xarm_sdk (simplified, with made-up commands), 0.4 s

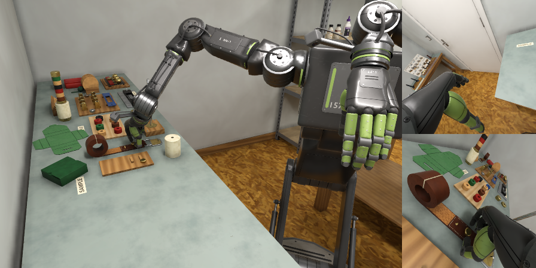R 115 -712 869, -1 0 -100, -59 -81 1, 17, tips 17 24 106, 17 69 108, 6 43 72, -10 41 63, -22 40 56. L 421 -65 1149, 0 0 -100, -100 0 0, 96, tips 15 12 123, 21 -106 124, 4 -106 125, -13 -107 122, -28 -104 102. Base. Camera 941 -174 1400, -85 -28 -45, -32 95 1
right.set_servo_cartesian([114.8, -711.9, 869.3, 179.7, 0.5, -36.0])
right.set_gripper_position(149)
right.move_thumb(17.1, 24.4, 106.4)
right.move_index(17.0, 69.3, 107.5)
right.move_middle(6.3, 43.0, 72.4)
right.move_ring(-9.9, 40.9, 62.8)
right.move_little(-21.8, 39.9, 56.1)
left.set_servo_cartesian([420.9, -65.1, 1149.3, 179.9, 0.1, -89.9])
left.set_gripper_position(850)
left.move_thumb(15.0, 12.0, 123.1)
left.move_index(21.1, -105.6, 124.2)
left.move_middle(4.0, -106.2, 125.3)
left.move_ring(-12.6, -106.9, 121.5)
left.move_little(-28.1, -104.4, 102.2)
base.move(0.0, 0.0, 0.0)

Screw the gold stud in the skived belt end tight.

right.set_servo_cartesian([114.7, -714.1, 869.3, 180.3, 0.1, 13.9])
right.set_gripper_position(151)
right.move_thumb(16.4, 24.8, 106.2)
right.move_index(16.9, 70.2, 106.8)
right.move_middle(6.3, 43.2, 73.0)
right.move_ring(-9.8, 41.1, 65.7)
right.move_little(-21.4, 39.7, 58.9)
left.set_servo_cartesian([420.9, -65.1, 1149.3, 179.9, 0.0, -89.9])
base.move(0.1, 0.1, 0.0)
